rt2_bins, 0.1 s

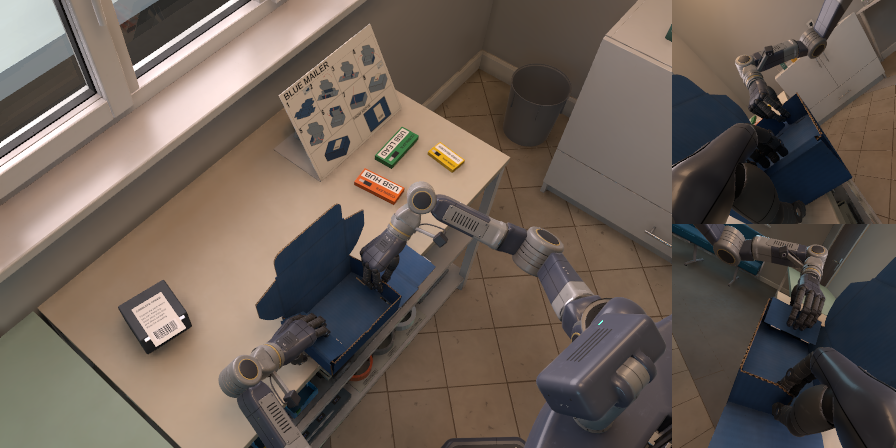R 547 -89 44, -14 20 -97, 18 97 18, 0, tips 15 38 124, 24 50 125, 6 53 125, -10 42 56, -22 42 50. L 550 131 48, 1 -41 -91, -2 91 -41, 58, tips 15 -11 124, 21 -84 125, 4 -84 125, -12 -84 122, -28 -85 109. Base. Camera 86 558 1458, 38 -41 -83, -72 -69 1

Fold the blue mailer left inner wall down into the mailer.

0 128 128 128 128 128 128 255 128 128 128 128 128 128 128 128 128 128 128 128 128 128 128 128 129 134 118 128 128 108 128 127 128 128 129 128 128 129 128 128 130 128 128 129 128 128 128 128
